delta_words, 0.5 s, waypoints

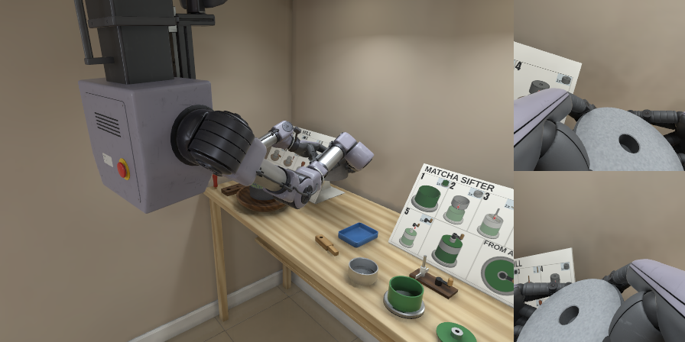R 305 476 1266, -51 58 64, 78 0 62, 96, tips 6 -24 116, 27 113 121, 5 106 125, -11 41 63, -27 38 57. L 269 477 1304, 62 58 -54, -65 -1 -76, 96, tips 5 21 118, 27 -113 121, 5 -107 125, -11 -41 62, -27 -38 57. Base. Camera 688, -1 36 93, 100 3 0

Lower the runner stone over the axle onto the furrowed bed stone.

R left 13 up 8 away 14 ccw 1t509519508i499488504m500495501r500499501l500500500 L right 13 up 9 near 11 cw 1t510484506i499511504m500507501r500500501l500500500 B434623500
